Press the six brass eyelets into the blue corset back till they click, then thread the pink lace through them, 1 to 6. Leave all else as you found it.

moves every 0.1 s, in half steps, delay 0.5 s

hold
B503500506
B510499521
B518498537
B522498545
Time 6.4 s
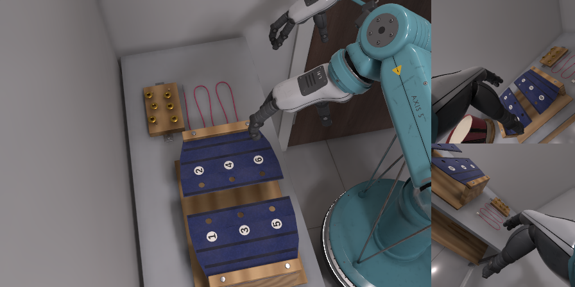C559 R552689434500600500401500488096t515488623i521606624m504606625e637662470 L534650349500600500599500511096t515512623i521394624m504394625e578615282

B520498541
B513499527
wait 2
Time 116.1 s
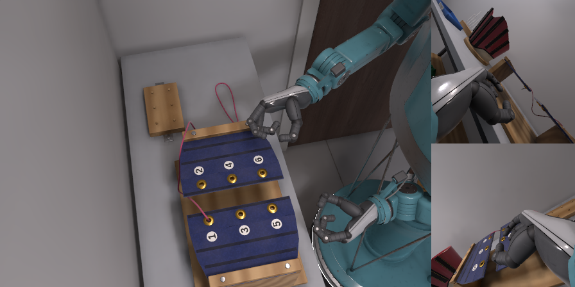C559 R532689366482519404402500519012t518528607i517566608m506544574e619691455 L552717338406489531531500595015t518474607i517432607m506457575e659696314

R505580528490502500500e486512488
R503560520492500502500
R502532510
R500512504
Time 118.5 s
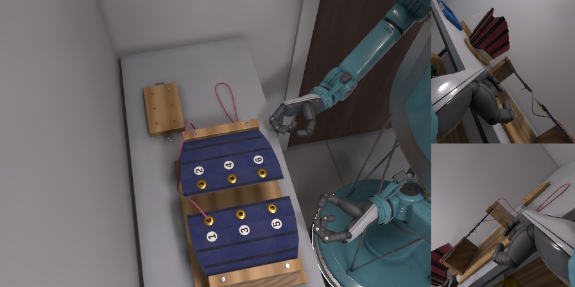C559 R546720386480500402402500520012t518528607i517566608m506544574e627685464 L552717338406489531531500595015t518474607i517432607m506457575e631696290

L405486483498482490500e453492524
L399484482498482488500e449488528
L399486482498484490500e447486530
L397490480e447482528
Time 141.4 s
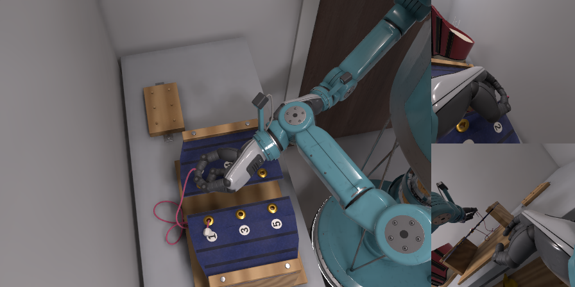C559 R546720386480500402402500520012t518528607i517566608m506544574e627685464 L492690348406533508508499600000t518461607i519451608m507455563e580669312

hold
hold
L496504498506500504500
L492508498510498506500
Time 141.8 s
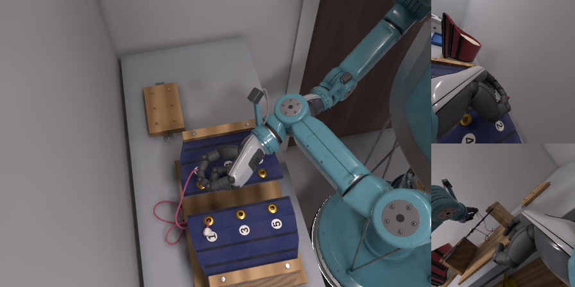C559 R546720386480500402402500520012t518528607i517566608m506544574e627685464 L492691348406534503503500600000t518461607i519451608m507455563e580669316

L490508498510496506500
L492506500510496506500
L496510500
L500512500502500502500
L500512500
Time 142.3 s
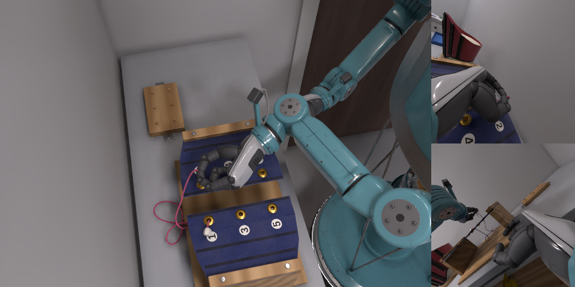C559 R546720386480500402402500520012t518528607i517566608m506544574e627685464 L492691347406533503502497600000t518461607i519451608m507455563e580669316

L500510498
L502510500
L502510500
L502510500
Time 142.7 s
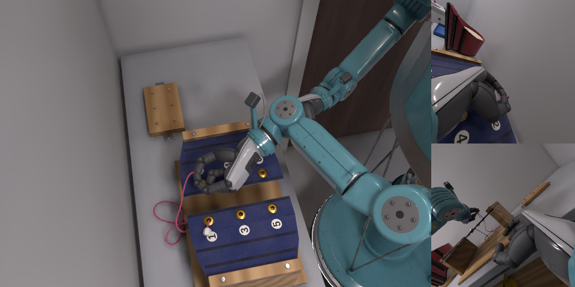C559 R546720386480500402402500520012t518528607i517566608m506544574e627685464 L490693347405530502500492600000t517461607i519451608m507455563e581670318

L502512500
L504516498498508498500e499504482
L504516498494518496500
L504518496492522496500
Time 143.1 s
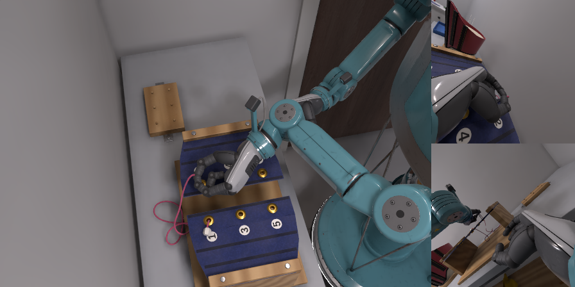C559 R546720386480500402402500520012t518528607i517566608m506544574e627685464 L491695347404529503500492600000t517461607i519451608m507455563e581670318

L506522496492522494500
L508526496492522494500
L508532494492520494500
L510532494494512494500
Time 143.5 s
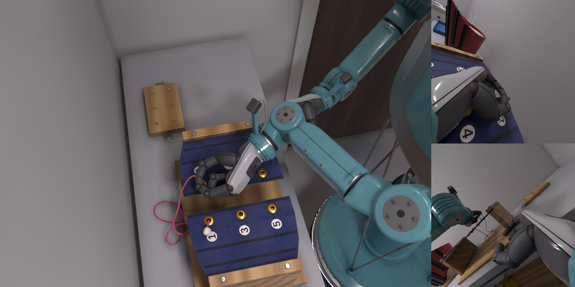C559 R546720386480500402402500520012t518528607i517566608m506544574e627685464 L491697347405530506504493600000t518461607i519451608m507455563e581671315

hold
hold
hold
Lt502484490i503514489
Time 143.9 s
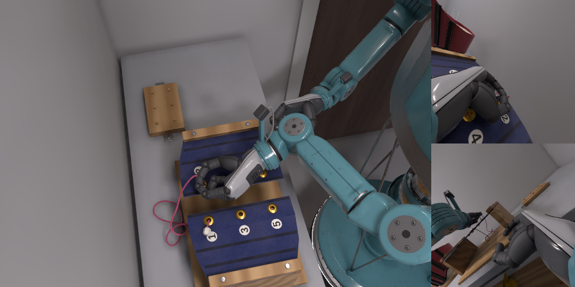C559 R546719386480500402402500520012t518528607i517566608m506544574e627685464 L492697348407532519520498598000t518461607i519451608m507455563e582672307

Lt502487492i503512491m500500501
L508528492t501489494i502509493
Lt500492496i501507495m500500503
Lt500495498i501504497m500501504
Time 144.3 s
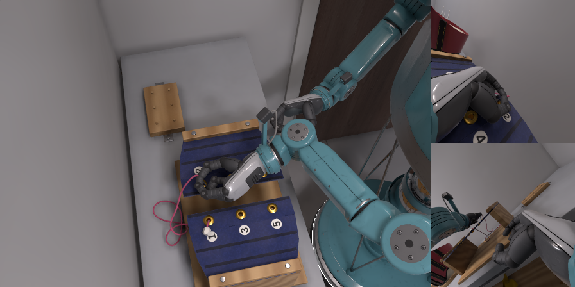C559 R546720386480500402402500520012t518528607i517566608m506544574e627685464 L492698349408533522524500597000t518461606i519451608m507455563e582672306

hold
Lm499501503
hold
Lt500492496i500507496m500500502
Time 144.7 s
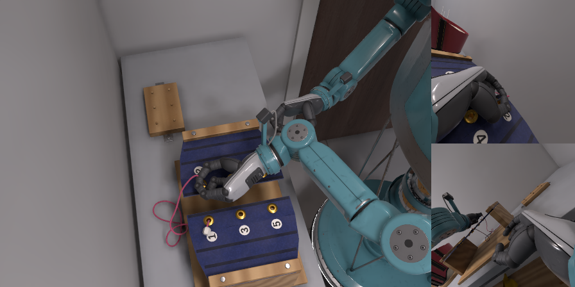C559 R546720386480500402402500520012t518528607i517566608m506544574e627685464 L492698349408533522524500597000t518462607i520451608m507455564e582672306

hold
Lt500491495i501508495
hold
Lt501490494i502509494m500500499
